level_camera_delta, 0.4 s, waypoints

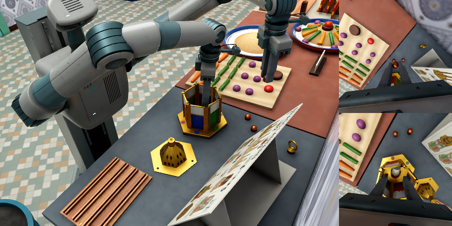R 81 678 825, -7 100 0, -15 -1 -99, 53. L 291 597 818, 0 100 0, 23 0 -97, 22. Base. Camera 794, -5 67 74, 100 8 0

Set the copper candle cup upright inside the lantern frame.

R495568501500500500500 L500500500500500500493 B500500500
